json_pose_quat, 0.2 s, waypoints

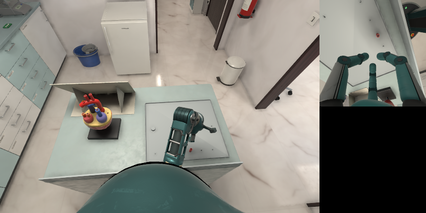R 423 -182 1012, 0 0 -100, -48 88 0, 24, tips 0 -20 152, 18 10 152, -17 10 152. Base. Head -5 54. Camera 102 -7 1721, 58 -5 -81, -9 -100 0
{"arm": {"position": [0.423, -0.182, 1.012], "rotation": [0.001, -0.249, 0.969, 0.002], "gripper": 0.024, "thumb": [0.000, -0.020, 0.152], "index": [0.018, 0.010, 0.152], "middle": [-0.017, 0.010, 0.152]}, "base": [0.000, 0.000, 0.000], "head": [-0.086, 0.951]}

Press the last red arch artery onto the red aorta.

{"arm": {"position": [0.396, -0.200, 0.967], "rotation": [0.000, -0.215, 0.977, -0.002]}, "head": [-0.083, 0.951]}
